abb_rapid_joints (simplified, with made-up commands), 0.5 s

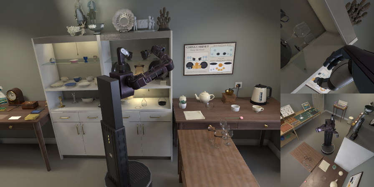R joints 117 33 -77 106 52 -63 54, 549 10 1473, 67 18 -72, 61 41 68, 28, tips 12 19 105, 17 60 105, 3 60 105, -10 60 102, -23 62 92. Torso joints 799. Base. Camera -860 -1421 1790, 57 74 -35, 78 -63 -6
MoveAbsJ [116.7,33.1,-76.8,105.6,52.4,-63.1,53.6], v10, fine, tool0;
g_MoveTo 28.1;
Set_thumb [12.4,19.0,104.7];
Set_index [17.5,59.6,105.3];
Set_middle [3.5,59.8,105.2];
Set_ring [-10.2,60.1,102.1];
Set_little [-22.5,61.7,91.5];
Set_torso [799.2];
Set_base [0.0,0.0,0.0];

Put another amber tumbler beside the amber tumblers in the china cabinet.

MoveAbsJ [116.8,32.8,-76.8,105.7,52.3,-63.3,53.8], v500, fine, tool0;
g_MoveTo 28.6;
Set_thumb [12.5,18.5,104.7];
Set_index [17.7,60.3,105.5];
Set_middle [3.4,59.8,104.9];
Set_ring [-10.1,60.2,102.2];
Set_little [-22.6,61.7,91.5];
Set_base [66.1,-127.5,-8.7];
